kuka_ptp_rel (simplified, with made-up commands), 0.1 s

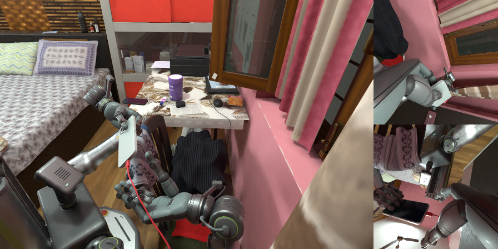R joints 72 93 90 19 86 -6, 215 -373 1010, -25 79 56, -51 38 -77, 114, tips 18 -11 147, 28 122 149, 7 122 149, -12 48 79, -25 46 71. L joints 121 7 94 72 -91 157, 285 -222 1041, -41 -90 13, -73 41 54, 4, tips 18 -41 148, 25 -64 149, 4 -62 150, -16 -58 144, -33 -60 130. Torso joints 28. Camera 72 -736 1400, 55 63 -55, 75 -66 0

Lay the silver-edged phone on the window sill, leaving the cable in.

R: PTP_REL {A1 0.37, A2 -1.83, A3 1.47, A4 0.36, A5 -1.17, A6 -2.47}
R: GRIP(96.7)
R: SET_thumb({thumb_x -0.3, thumb_y 3.7, thumb_z -0.2})
R: SET_index({index_x -0.2, index_y -3.5, index_z -0.2})
R: SET_middle({middle_x 0.0, middle_y -3.1, middle_z 0.1})
L: PTP_REL {A1 -0.10, A2 -0.11, A3 0.33, A4 0.24, A5 0.24, A6 -0.13}
L: GRIP(0.0)
